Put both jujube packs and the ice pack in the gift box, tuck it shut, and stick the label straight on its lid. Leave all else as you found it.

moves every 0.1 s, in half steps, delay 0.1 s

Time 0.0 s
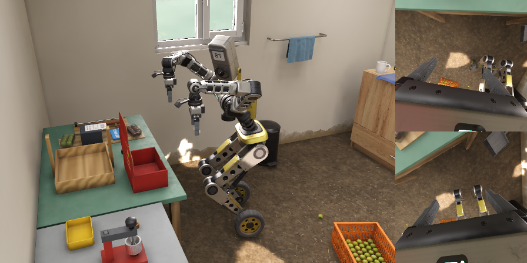C526 R460688758500600500485500599110e479645826 L499687646500600500485500599110e569643664

hold
R500496500 L500496500
R500486500e500486500 L500486500e500486500
R500472500e500470500 L500472500e500470500
R500460500e500460500 L500460500e500460500
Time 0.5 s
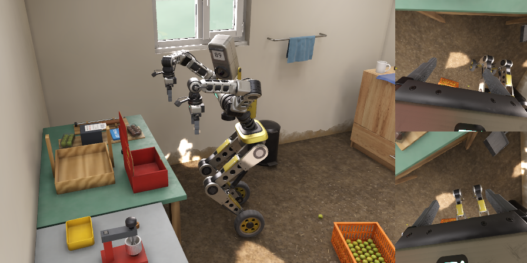C526 R460685758500600500485500599110e479641826 L499684646500600500485500599110e569640664

R500450500e502456499 L500450500e498456501
R500446500e503454497 L500446500e498454501
R500452500e502456499 L500452500e498456501
R500460500e500460500 L500460500e500458500
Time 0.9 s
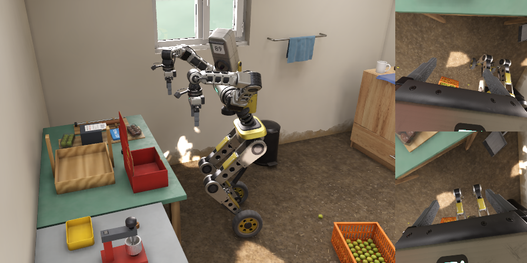C526 R460674758500600500485500599110e480632826 L499673646500600500485500599110e568631664

R500462500e500460500 L500462500e500460500
R500462500e498460501 L500462500e502460499
R500460500e498458501 L500460500e502458499
R500456500e500456500 L500456500e500456500
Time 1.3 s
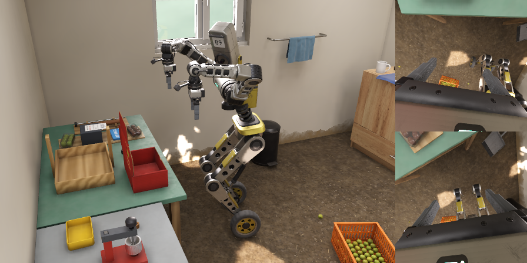C526 R460666758500600500485500599110e480623826 L499665646500600500485500599110e568622664

R500458500e500458500 L500456500e500458500
R500458500e500458500 L500458500e500458500
R500462500e500458500 L500462500e500458500
R500470500e498460501 L500470500e502462499
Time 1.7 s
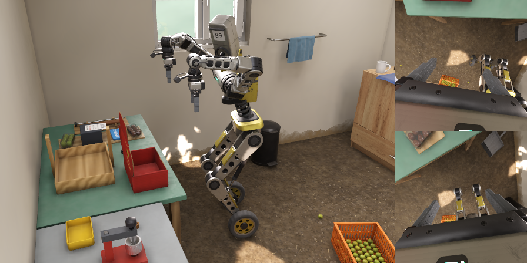C526 R460656758500600500485500599110e480614826 L499656646500600500485500599110e568613664

R500482500e497474503 L500482500e502476496
R500494500 Le500492497
hold
L500500500
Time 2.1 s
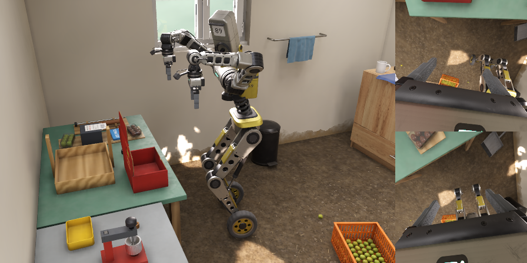C526 R460655758500600500485500599110e479611826 L499654646500600500485500599110e569610664

hold
hold
B500500502
B500500509
B500500519
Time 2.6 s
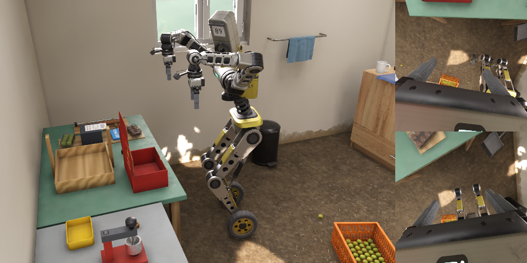C526 R460654758500600500485500599110e479611826 L500654646500600500485500599110e570610664

L502500499 B500500530
B500500540
R502500499 L502500499 B500500549
B500500556
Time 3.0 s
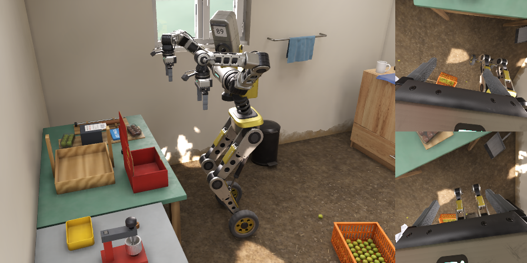C526 R462654748500600500475500597110e474611816 L513654641500600500475500597110e583610666

R500500497 B500500563
L503500500 B500500570
B500500575
B500500578
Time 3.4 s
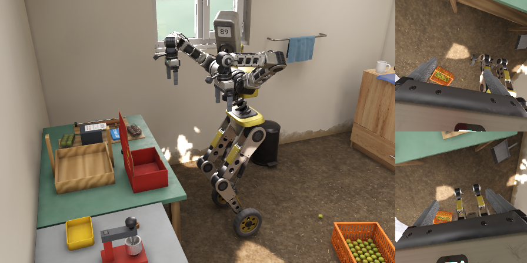C526 R470654729500600500457500590110e468611798 L541654635500600500457500590110e605610673

B500500580
B500500582
B500500582
B500500580
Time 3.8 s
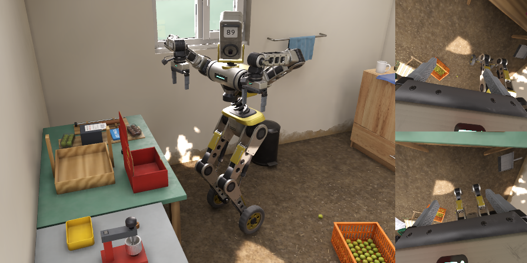C526 R484654709500600500437500577110e465611775 L575654634500600500437500577110e629610687

B500500576
B500500572
B500500567
B500500561
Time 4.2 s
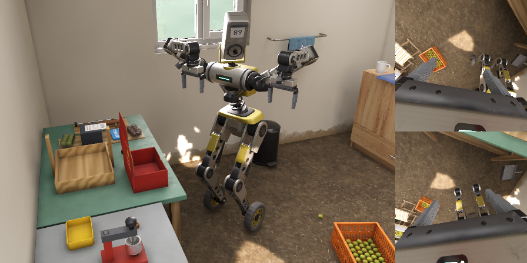C526 R501654694500600500421500561110e468611755 L607654642500600500421500561110e646610704

B500500553
B500500544
R498500501 L499498498 B500500534
B500500525
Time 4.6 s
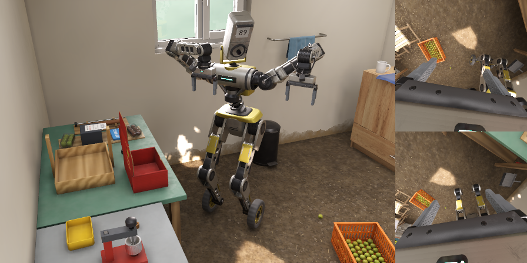C526 R514654687500600500413500549110e472611743 L626654650500600500413500549110e655610717

L497500500 B500500515
R498500501 L497500500 B501500506
B507500500
B516500499
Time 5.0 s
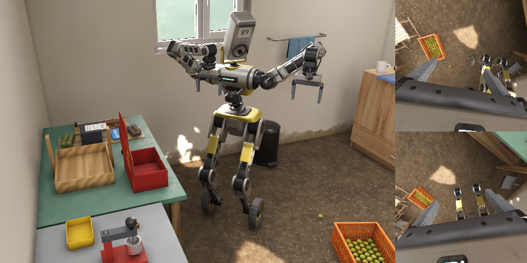C526 R517654685500600500411500545110e472611740 L631654653500600500411500545110e656610718

B527500500
B537500500
B546500500
B553500500
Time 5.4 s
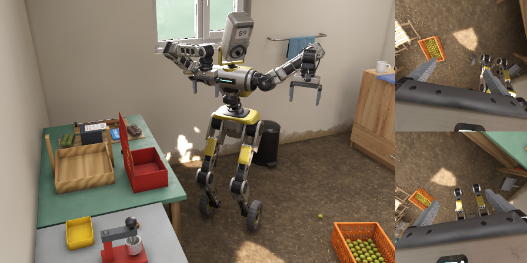C526 R511654674500600500411500546110e465611727 L625653641500600500411500546110e650610705

B559500501
R499500498 B564500501
B567500500
B569500500
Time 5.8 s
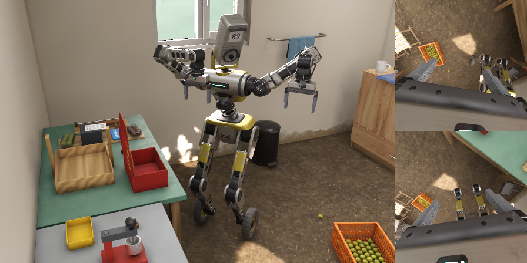C526 R499654651500600500411500545110e453611703 L613653618500600500411500545110e637610682

B569500500
B567500500
B564500500
B559500501
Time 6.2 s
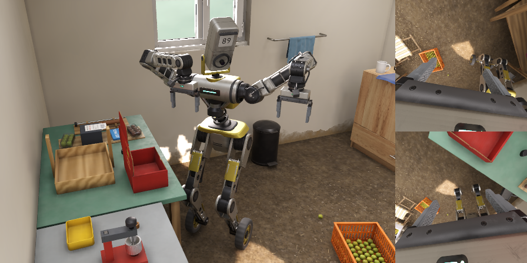C526 R486654625500600500411500545110e440611677 L600654592500600500411500545110e624610656

L500500500 B553500501
B545500500
B536500500
B527500500
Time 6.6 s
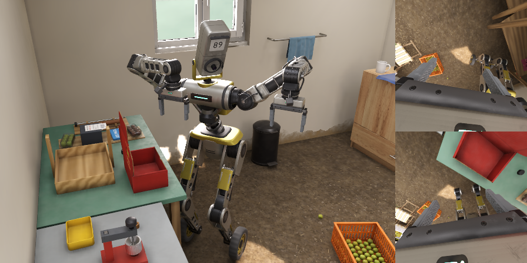C526 R476654605500600500411500545110e431611660 L590654573500600500411500545110e615610638

B517500500
hold
hold
hold
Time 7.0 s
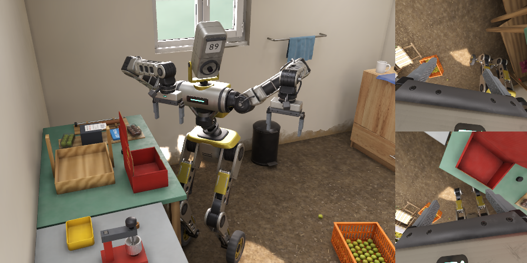C526 R473654600500600500411500545110e429611656 L587654567500600500411500545110e613610634

R483498517500510500500 B501500500
R465498532500522500500
R450496550500530500500
R447496558500534500500
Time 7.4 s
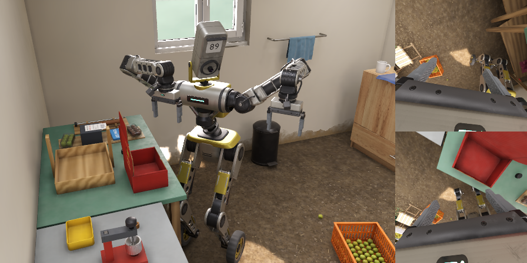C526 R468654604500600500416500554110e422610662 L587654567500600500411500545110e613610634

R441498560500536500500e447492565
R438500560500538500497e449494569
R434504561502538499500e450502571
R432508562502536499494e451510572
